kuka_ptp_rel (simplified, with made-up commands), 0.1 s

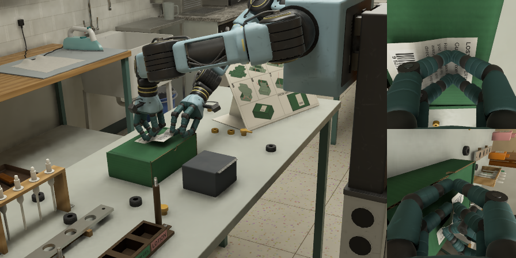R joints 92 16 -136 85 34 23 48, 457 83 108, 0 85 -53, 0 53 85, 0, tips 19 -4 131, 19 9 130, -19 8 131, -19 -5 130. L joints 79 23 -98 72 -98 74 50, 547 112 93, 3 0 -100, 100 0 3, 0, tips 19 4 129, 19 -5 129, -19 -2 129, -19 7 129. Torso joints 821. Base. Camera -335 1255 662, 50 -79 -36, -85 -52 -4

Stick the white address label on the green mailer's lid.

R: GRIP(0.5)
L: GRIP(0.2)
L: SET_index({index_x 0.0, index_y 1.2, index_z -0.8})
